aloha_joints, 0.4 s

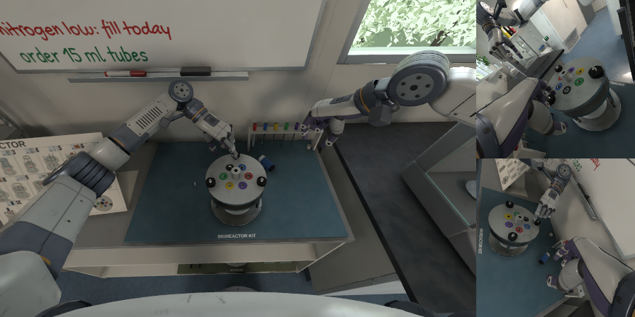R joints 102 69 -92 120 97 -58 1, 477 -206 1095, 1 1 -100, 63 78 1, 22, tips 15 21 124, 15 73 126, 6 44 74, -10 40 66, -21 39 60. L joints 63 25 -57 73 111 -90 -77, 529 46 980, -12 -23 -97, 48 84 -26, 43, tips 15 -10 125, 17 -92 125, 7 -43 74, -10 -40 66, -22 -39 59. Torso joints 727. Base. Head 0 50. Camera 127 -1 1434, 64 0 -77, 0 -100 0
[1.091, 0.428, -0.988, 1.268, 1.931, -1.573, -1.337, 0.44, 0.015, -0.010, 0.125, 0.017, -0.092, 0.125, 0.007, -0.043, 0.074, -0.010, -0.040, 0.066, -0.022, -0.039, 0.059, 1.772, 1.199, -1.605, 2.098, 1.699, -1.013, 0.019, 0.23, 0.015, 0.021, 0.124, 0.015, 0.073, 0.126, 0.006, 0.044, 0.074, -0.010, 0.040, 0.066, -0.021, 0.039, 0.060, 0.727, 0.000, 0.000, 0.000, -0.001, 0.874]

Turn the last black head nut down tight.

[1.131, 0.379, -0.986, 1.124, 1.924, -1.618, -1.406, 0.38, 0.015, -0.010, 0.124, 0.017, -0.079, 0.125, 0.007, -0.044, 0.073, -0.010, -0.040, 0.066, -0.021, -0.039, 0.059, 1.771, 1.201, -1.605, 2.095, 1.701, -1.012, 0.014, 0.23, 0.015, 0.022, 0.124, 0.015, 0.072, 0.126, 0.006, 0.044, 0.074, -0.010, 0.040, 0.066, -0.021, 0.039, 0.059, 0.727, 0.000, 0.000, 0.000, -0.001, 0.873]
